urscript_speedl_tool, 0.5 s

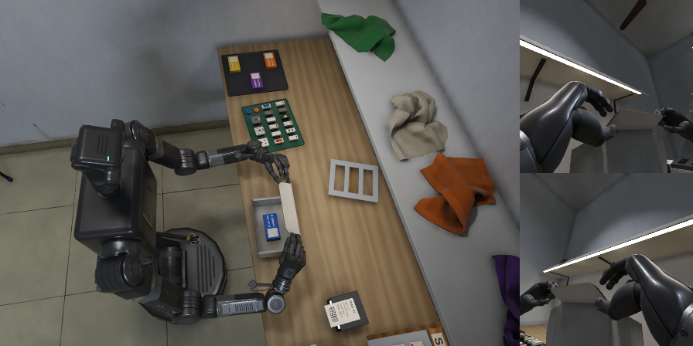R 153 1194 373, 15 11 98, 38 -93 5, 23, tips 15 28 124, 24 67 125, 6 66 125, -10 41 62, -22 39 56. L 124 1195 613, 39 11 -91, -38 93 -5, 22, tips 15 -29 124, 23 -66 125, 6 -65 125, -10 -41 62, -22 -40 57. Base. Camera 2234, 3 88 47, 100 -3 0

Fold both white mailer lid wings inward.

speedl(in_tool([-0.036, 0.025, -0.062, 0.45, -0.19, 0.87]), a=5) # right
rq_move(186) # right
set_thumb([0.000, 0.000, 0.000]) # right
set_index([0.000, 0.000, 0.000]) # right
set_middle([0.000, 0.000, 0.000]) # right
set_ring([0.000, 0.002, 0.003]) # right
set_little([0.000, 0.000, 0.000]) # right
speedl(in_tool([-0.036, -0.024, -0.062, -0.46, -0.20, -0.87]), a=5) # left
rq_move(187) # left
set_thumb([0.000, 0.003, 0.000]) # left
set_index([0.000, 0.000, 0.000]) # left
set_middle([0.000, -0.003, 0.000]) # left
set_ring([0.000, 0.000, 0.005]) # left
set_little([-0.001, 0.000, 0.002]) # left
set_base([0.000, 0.000, 0.000])
